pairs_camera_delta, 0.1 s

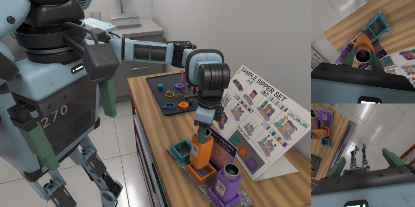R -107 41 295, 3 82 57, -47 51 -71, 110. L 155 100 641, 2 82 57, 43 -52 74, 43. Base. Camera 658, -2 -82 -57

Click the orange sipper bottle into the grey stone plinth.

R: position x=+0 y=+0 z=+0 | L: position x=+8 y=+9 z=-9 rotation rx=-0.5 ry=+0.7 rz=+0.1 grip=-10 | base forward=+0 left=+0 turn_left=+0.0
